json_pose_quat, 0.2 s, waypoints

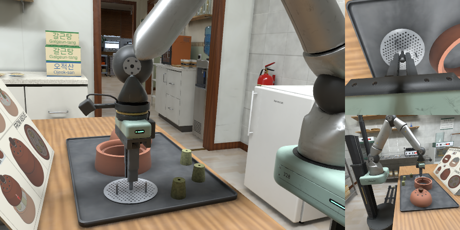R 501 -85 44, 0 0 -100, 2 -100 0, 13. Camera 631 460 298, -36 -91 -22, -93 36 5
{"arm": {"position": [0.501, -0.085, 0.044], "rotation": [0.001, -1.000, -0.009, 0.000], "gripper": 0.013}}

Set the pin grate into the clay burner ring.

{"arm": {"position": [0.501, -0.085, 0.050], "gripper": 0.000}}
